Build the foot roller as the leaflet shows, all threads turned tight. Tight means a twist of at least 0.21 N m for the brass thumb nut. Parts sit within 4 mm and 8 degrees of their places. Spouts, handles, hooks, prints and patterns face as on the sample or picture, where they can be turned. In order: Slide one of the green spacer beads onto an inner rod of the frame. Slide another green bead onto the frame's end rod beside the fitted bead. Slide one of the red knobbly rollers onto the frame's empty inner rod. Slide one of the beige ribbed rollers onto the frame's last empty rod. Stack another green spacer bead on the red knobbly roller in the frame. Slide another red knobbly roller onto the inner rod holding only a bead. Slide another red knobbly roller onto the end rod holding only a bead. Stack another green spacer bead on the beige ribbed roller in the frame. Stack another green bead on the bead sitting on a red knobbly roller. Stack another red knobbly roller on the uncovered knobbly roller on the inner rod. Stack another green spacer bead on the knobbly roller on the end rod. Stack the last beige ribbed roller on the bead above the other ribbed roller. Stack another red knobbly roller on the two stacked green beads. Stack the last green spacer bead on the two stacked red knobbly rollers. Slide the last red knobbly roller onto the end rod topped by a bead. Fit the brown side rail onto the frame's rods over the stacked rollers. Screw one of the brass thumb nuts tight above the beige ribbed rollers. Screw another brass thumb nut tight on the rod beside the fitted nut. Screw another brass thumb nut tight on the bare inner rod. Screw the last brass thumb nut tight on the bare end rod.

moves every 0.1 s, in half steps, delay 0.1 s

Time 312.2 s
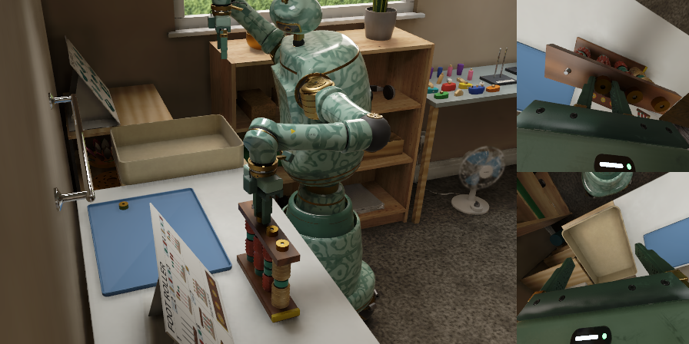C528 R469636714500600500515500401110e468602783 L502690538501600499531499405028e568643564

L500500500500604500500e496514498
L500500500500604500500
L500500500500604500500
L500500500500604500500
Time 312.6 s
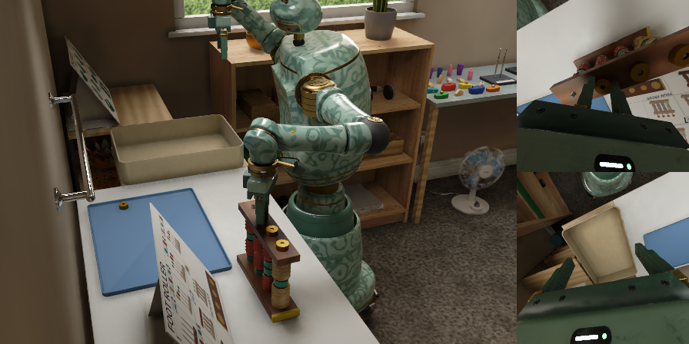C528 R469636714500600500515500401110e468602783 L502690538501600499463500407028e568645564

L500500500500604500500e496516498
L500500500500604500500
L500500500500604500500
L500500500500604500500
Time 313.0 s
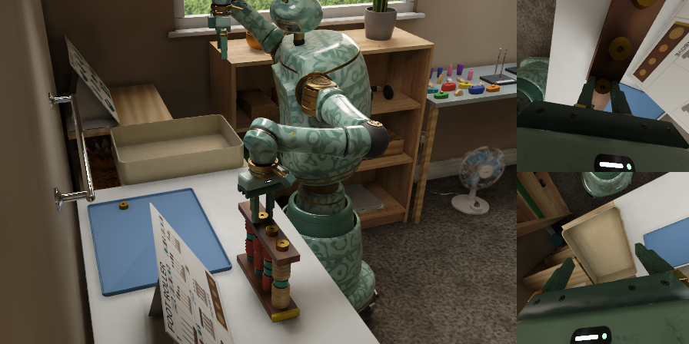C528 R469636714500600500515500401110e468602783 L502690538501600500405501469028e568648563

L500500500500604500500e500512500
L500500500500604500500
L500500500500604500500
L500500500500606500500
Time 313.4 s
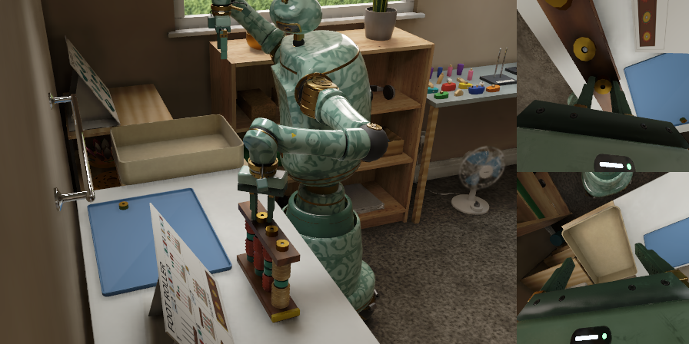C528 R469636714500600500515500401110e468602783 L502690538501600500407501536028e567649563

L500500500500604500500e496512498
L500500500500604500500
L500500500500604500500
L500500500500604500500e499510498
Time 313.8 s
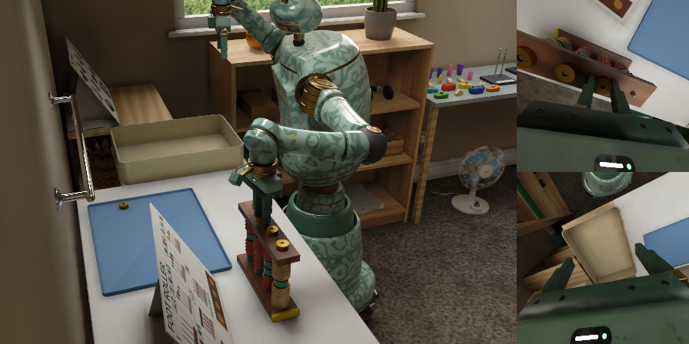C528 R469636714500600500515500401110e468602783 L502690538501600500469500595028e567651563

L500500500500582500500
L500500500500540500500
hold
hold
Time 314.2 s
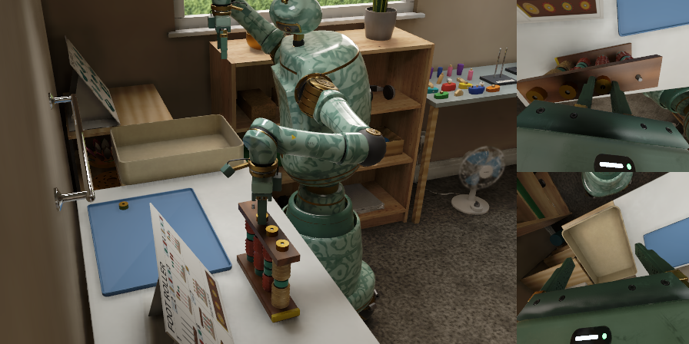C528 R469636714500600500515500401110e468602783 L502690538501600500506500600028e566653563

L500500500500500500514
hold
hold
hold
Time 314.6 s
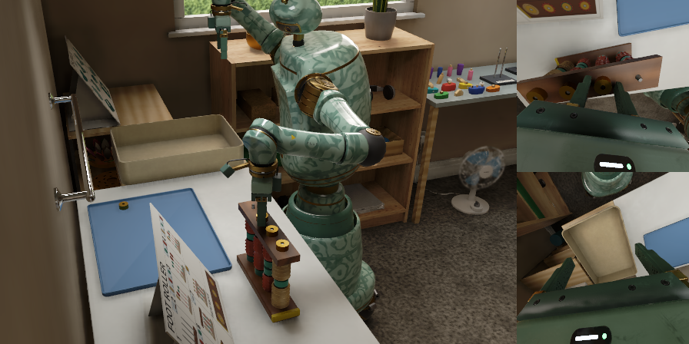C528 R469636714500600500515500401110e468602783 L501690538501600500506500600042e566653563

L500498500500492500500
L500500500500456500500
L501500502500418500500
L503498501500398500500e504496500
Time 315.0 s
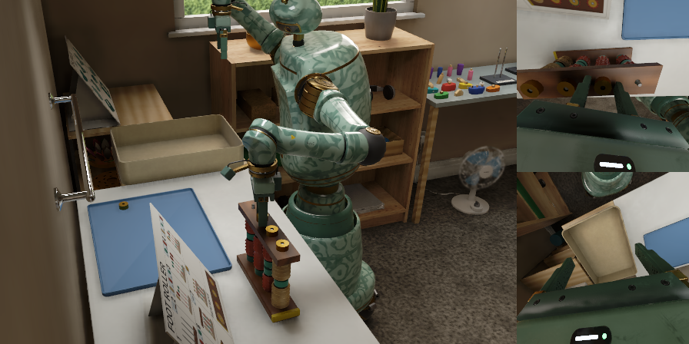C528 R469636714500600500515500401110e468602783 L501691538501600500483500599042e566652563

L503498501500396500500
L500498500500396500500
L500500500500396500500
L500500500500396500500e503494501
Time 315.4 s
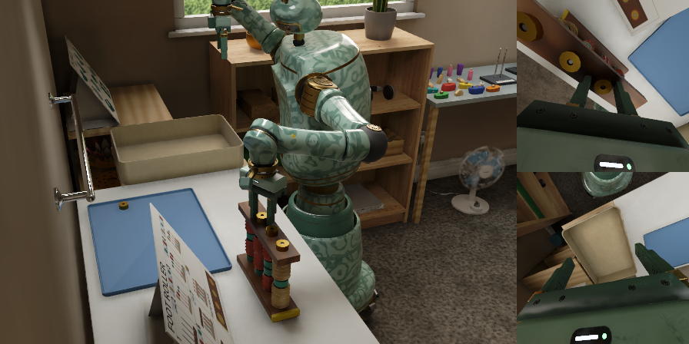C528 R469636714500600500515500401110e468602783 L502690538501600500419501558042e567650563

L501498502500396500500
L501498502500396500500
L500498500500396500500e500494500
L500500500500396500500
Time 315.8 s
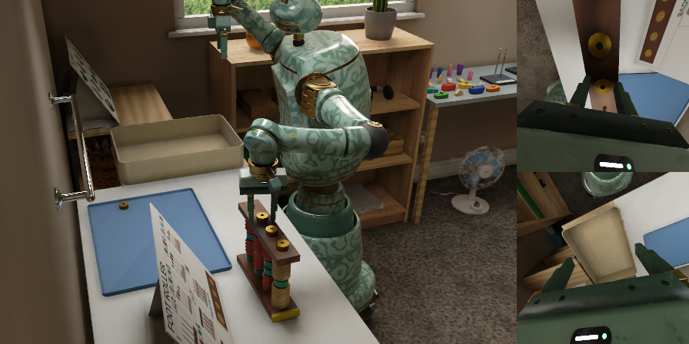C528 R469636714500600500515500401110e468602783 L502690538500600500403500474042e568648563

L500500500500396500500
L501498502500396500500
L501498502500396500500e500494500
L500500500500396500500
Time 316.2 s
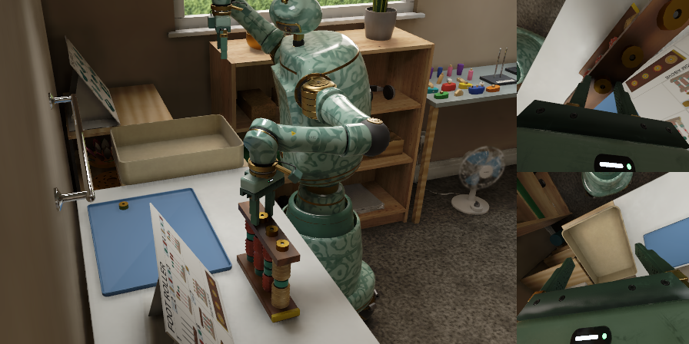C528 R469636714500600500515500401110e468602783 L502690538500600500442500419042e568646564

L500500500500396500500
L502498499500396500500
L503498501500396500500e500492500
L501500502500396500500
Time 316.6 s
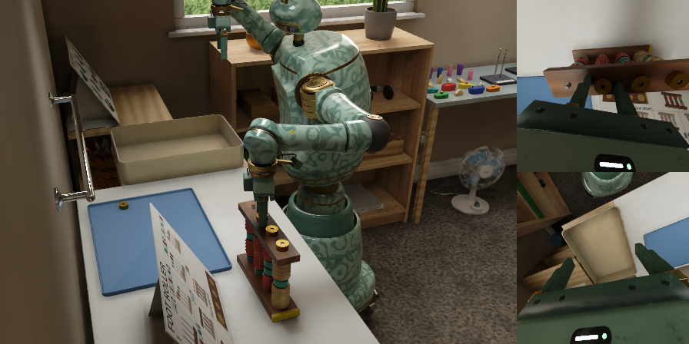C528 R469636714500600500515500401110e468602783 L502690538501600499516499401042e568644564

L500500500500396500500
L502500499500396500500
L500498500501396502500e501492502
L501498502501396502500
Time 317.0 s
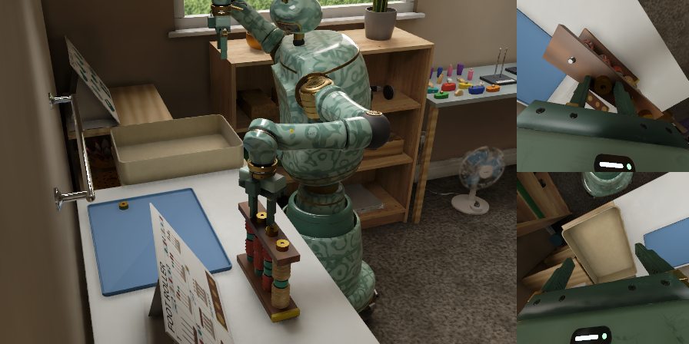C528 R469636714500600500515500401110e468602783 L502690538501600499581498441042e568641564

L501498502500402500500
L501498502500438500500
hold
L500500500500498500500
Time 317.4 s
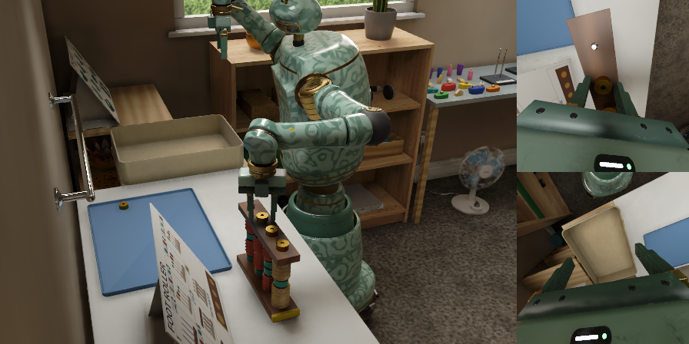C528 R469636714500600500515500401110e468602783 L501690538501600500600499494042e568639564

L502500499500500500460
L502498499500500500460
L500498500500502500462
hold
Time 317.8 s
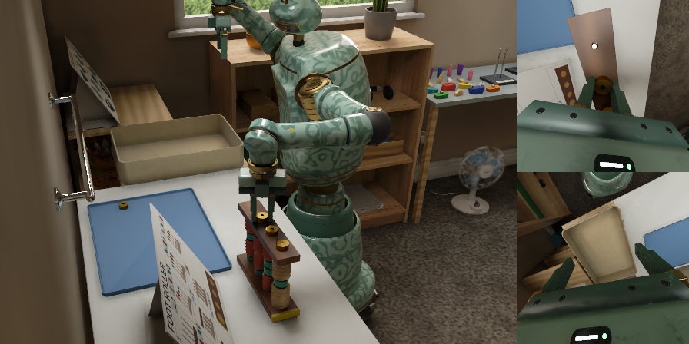C528 R469636714500600500515500401110e468602783 L502690538501600500600499494028e568639564

L500498500500508500500
L500498500500542500500e502512499
L500498500500582500500
L500498500500600500500
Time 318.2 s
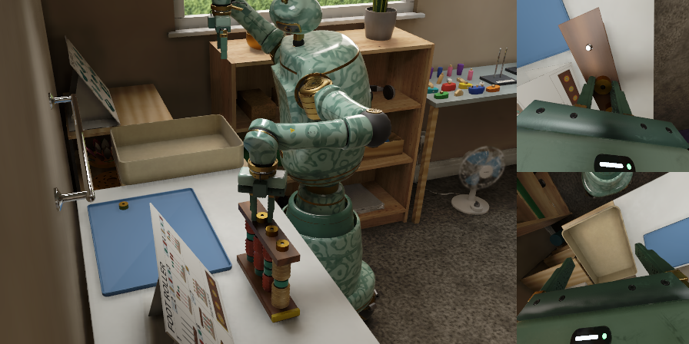C528 R469636714500600500515500401110e468602783 L502690538501600500596499472028e568640564

L500498500500602500500e499514498
L500498500500604500500
L500498500500604500500
L500498500500604500500
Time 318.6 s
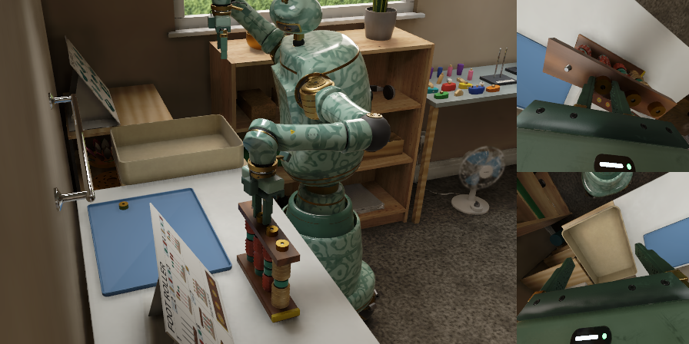C528 R469636714500600500515500401110e468602783 L502690538501600500541499409028e568643564

L500498500500604500500e496514498
L500498500500604500500
L500498500500604500500
L500498500500604500500e500510500
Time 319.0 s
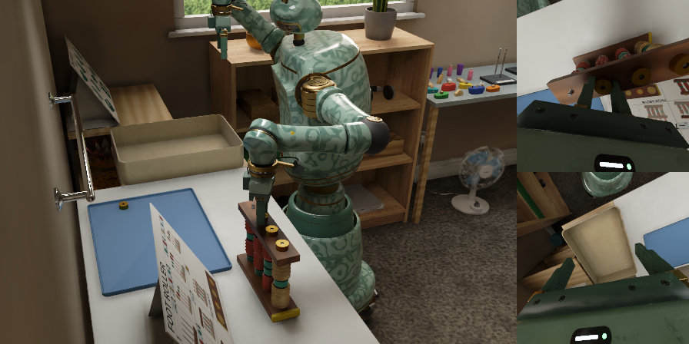C528 R469636714500600500515500401110e468602783 L502691538501600500465500406028e568645564

L500498500500604500500
L500498500500604500500
L500498500500604500500e496514498
L500498500500604500500
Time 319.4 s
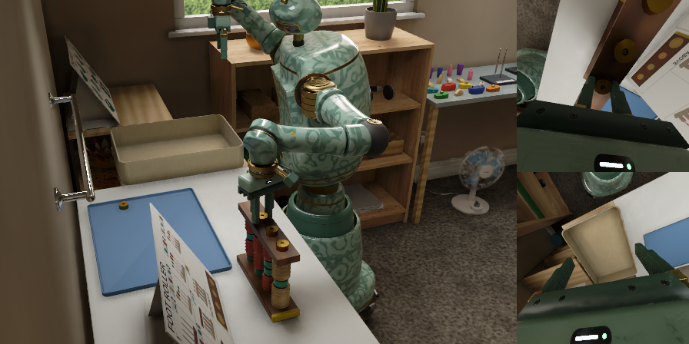C528 R469636714500600500515500401110e468602783 L502691538501600500414501450028e568646564

L500498500500604500500
L500498500500602500500
L500498500500604500500e500512500
L500498500500604500500
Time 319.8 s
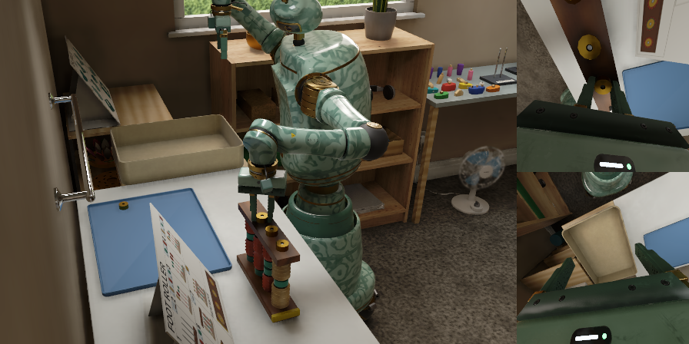C528 R469636714500600500515500401110e468602783 L502691538501600500403501525028e567649563

L500498500500604500500
L500498500500604500500
Re500498500 L500498500500604500500e497514499
L500498500500602500500
